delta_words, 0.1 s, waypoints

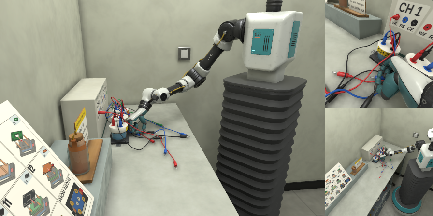R -123 508 1062, 14 91 -38, -90 -5 -44, 0, tips 18 35 106, 20 48 104, 6 43 71, -10 41 64, -21 39 58. Base. Camera 512, 0 33 95, 100 0 0

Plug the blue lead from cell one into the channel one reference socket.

R left 1 down 8 away 2 ccw 1 tipright 3t501506498i500500502m500500502r500500502l500500500 B500500500
